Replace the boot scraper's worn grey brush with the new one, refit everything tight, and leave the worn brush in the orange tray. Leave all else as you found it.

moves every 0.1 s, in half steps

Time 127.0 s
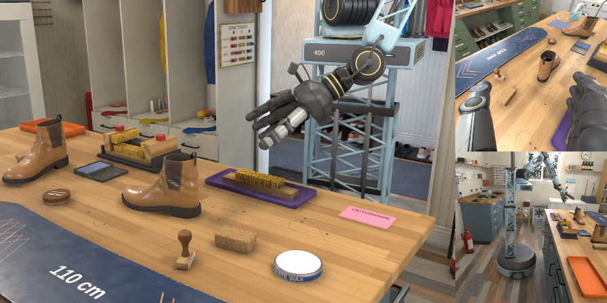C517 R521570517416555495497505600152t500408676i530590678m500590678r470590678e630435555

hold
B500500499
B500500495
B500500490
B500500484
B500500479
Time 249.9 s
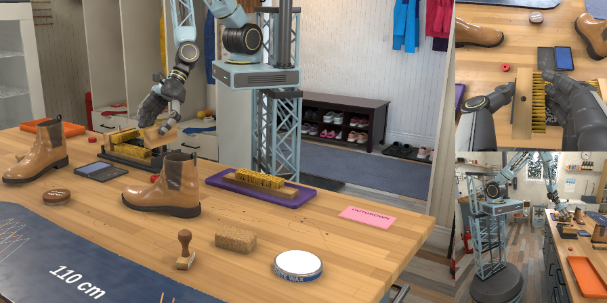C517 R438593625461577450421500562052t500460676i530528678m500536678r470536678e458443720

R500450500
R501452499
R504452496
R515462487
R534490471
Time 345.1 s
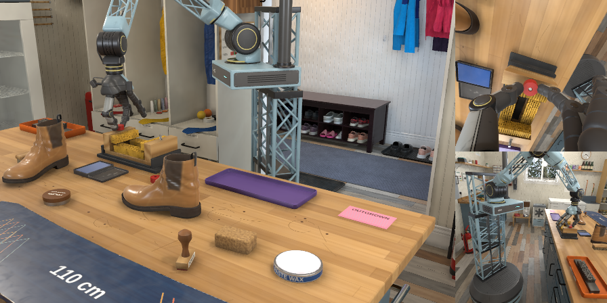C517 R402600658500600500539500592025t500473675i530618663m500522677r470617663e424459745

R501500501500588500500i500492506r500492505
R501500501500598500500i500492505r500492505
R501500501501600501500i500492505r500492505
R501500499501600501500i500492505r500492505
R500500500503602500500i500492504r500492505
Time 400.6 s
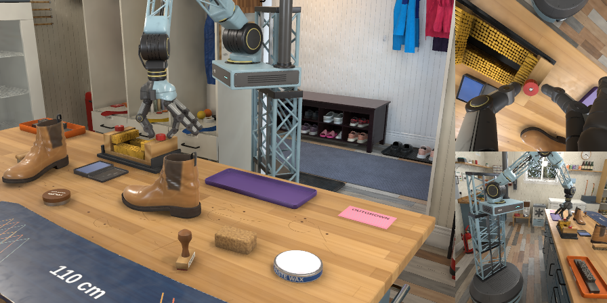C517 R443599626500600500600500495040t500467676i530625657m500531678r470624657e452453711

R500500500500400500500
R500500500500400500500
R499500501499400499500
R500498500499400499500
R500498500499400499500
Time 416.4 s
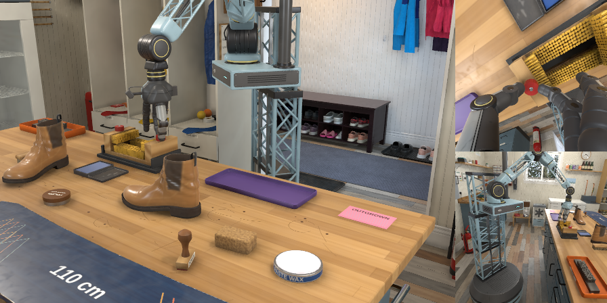C517 R442599625500600500471501596024t500476675i530595676m500523677r470595676e505454685

R503504500501536501500
R503504500500536500500
R501504501500536500500
R501504501501528499500
R503504500503520500500
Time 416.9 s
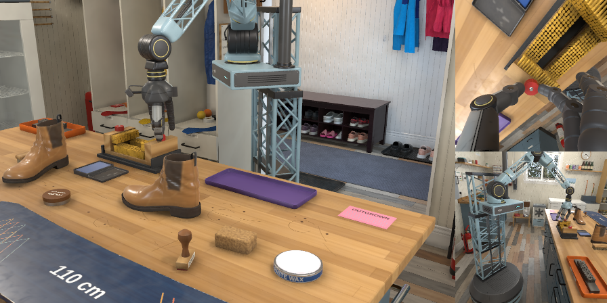C517 R442599625500600499500501600024t500476675i530595676m500523677r470595676e509456683

R500500500500496500500
hold
hold
hold
hold
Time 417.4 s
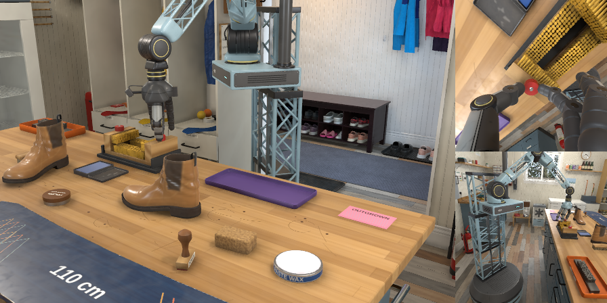C517 R442599625500600499497501600024t500476675i530595676m500523678r470595676e509455684

Rt500515495m500474490
R500498500t500504499m500492498
R500496500t500499500m500500501
R500492500m500500499
R500476500m500500499
R500456500497498500500t500499500m500500499
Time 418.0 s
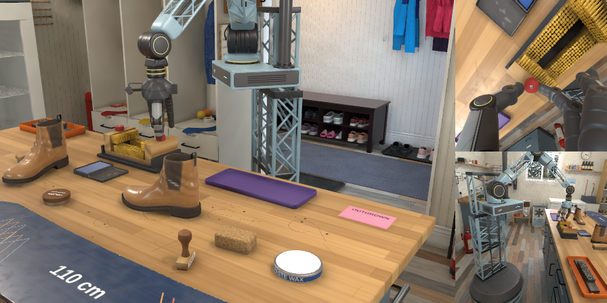C517 R442596625500600499497501600027t500474675i530595676m500524678r470595676e509454684

R500442500491488498500t500496500i500505497m500504500r500505497
R497440500483474495500t500492500i500516492m500507500r500517491
R493452499474460496500t500489500i500517491m500510500r500520489
R494466497470450497500t500487500i500516490m500511500r500518488
R496474496470444500500t500487500i500514489m500512500r500511491
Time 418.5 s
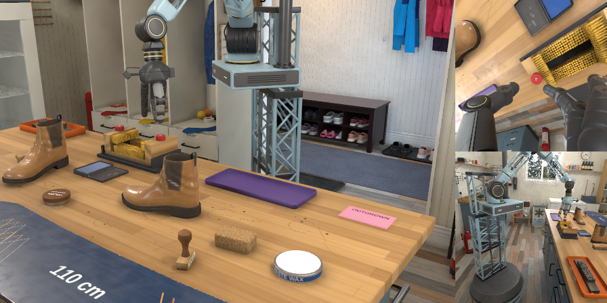C517 R442584624505598481466519592051t500462675i530614665m500536678r470616665e501442698

R494474495469446504500t500487500i500512491m500512500r500505496
R494476495471450509500t500487500m500512500r500506495
R496476496471452511500t500487500i500504497m500512500r500504497
R498478496469454513500t500488500m500512500r500505496
R496478496472458516500t500488500m500511500r500505496
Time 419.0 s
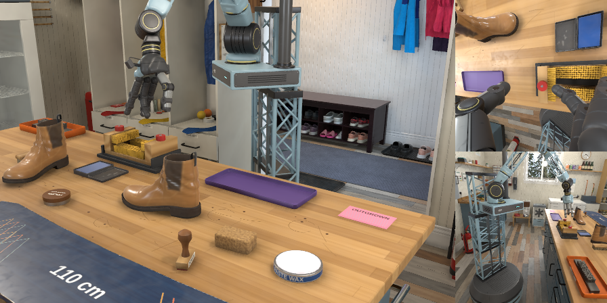C517 R440578622508591460428533561087t500444676i530625657m500554678r470621661e486434713

R494478497475462518500m500508500r500505496
R498480496476464521500e465486544
R498482496477464522500e463488544
R497482497479466524500r500502498e460492544
R497482497481470524500
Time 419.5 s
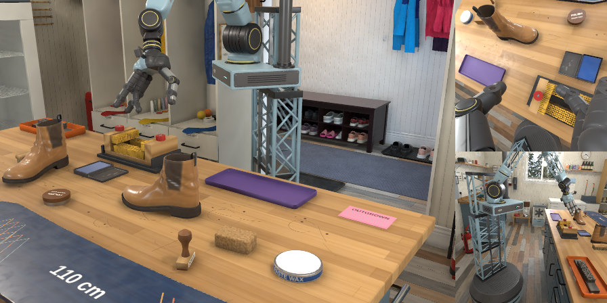C517 R439573621505584446407524528099t500438676i530625657m500560678r470623659e476431725

R498484496484474523500
R498486496486476522500
R498486496486478522500
R497486497487478523500
R497486497490480523500
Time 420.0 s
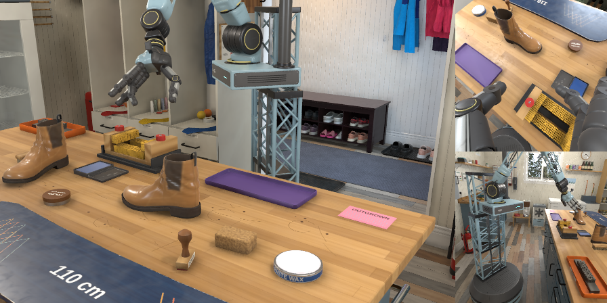C517 R439569619500578437400505506099t500438676i530625657m500560678r470623659e467430735

R498490496492486517500
R499496499
R500498500499498501500
hold
hold
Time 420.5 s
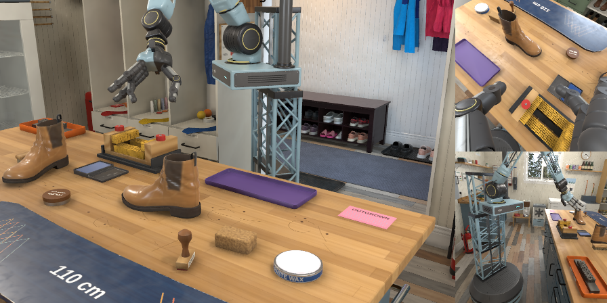C517 R439568619499576436400500501099t500438676i530625657m500560678r470623659e462431739

R499500501
hold
hold
hold
hold
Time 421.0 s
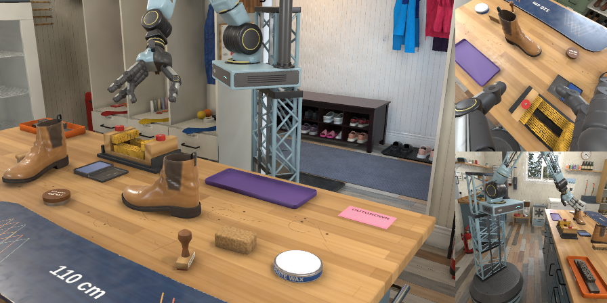C517 R439568619499576436400500502099t500438676i530625657m500560678r470623659e462431739

hold
hold
hold
hold
hold
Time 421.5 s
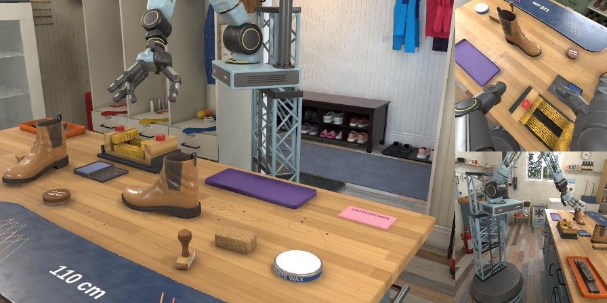C517 R439568619499576436400500502099t500438676i530625657m500560678r470623659e462431739

done
